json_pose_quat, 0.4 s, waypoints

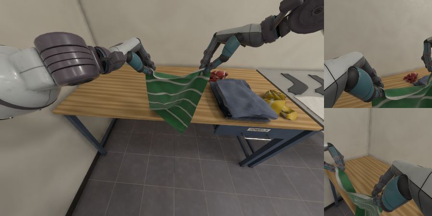R 655 -127 1144, -9 46 -88, 88 46 16, 0, tips 21 47 153, 32 64 155, 5 59 154. L 638 89 1136, 45 -48 -75, -86 -2 -50, 0, tips 20 -47 154, 30 -64 155, 5 -59 154. Base. Head 5 45. Camera 236 7 1326, 70 6 -71, 9 -100 0
{"right": {"position": [0.655, -0.127, 1.144], "rotation": [0.158, -0.487, -0.839, -0.185], "gripper": 0.000, "thumb": [0.021, 0.047, 0.153], "index": [0.032, 0.064, 0.155], "middle": [0.005, 0.059, 0.154]}, "left": {"position": [0.638, 0.089, 1.136], "rotation": [0.008, -0.620, 0.701, -0.352], "gripper": 0.000, "thumb": [0.020, -0.047, 0.154], "index": [0.030, -0.064, 0.155], "middle": [0.005, -0.059, 0.154]}, "base": [0.000, 0.000, 0.000], "head": [0.087, 0.785]}

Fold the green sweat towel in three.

{"right": {"position": [0.634, -0.121, 1.208], "rotation": [0.179, -0.494, -0.821, -0.223], "gripper": 0.001, "thumb": [0.025, 0.078, 0.140], "index": [0.029, 0.044, 0.145], "middle": [0.007, 0.051, 0.149]}, "left": {"position": [0.627, 0.103, 1.203], "rotation": [-0.056, -0.618, 0.701, -0.352], "thumb": [0.025, -0.081, 0.140], "index": [0.028, -0.042, 0.146], "middle": [0.007, -0.051, 0.150]}}
